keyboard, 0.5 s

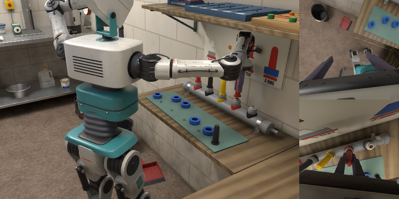R 444 555 1327, 0 100 0, 10 0 -99, 21. L -218 393 1567, 0 100 0, 85 0 -53, 128. Base. Camera 718, 0 42 91, 100 1 0

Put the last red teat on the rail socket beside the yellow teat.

R> f11 w1 q1 z15
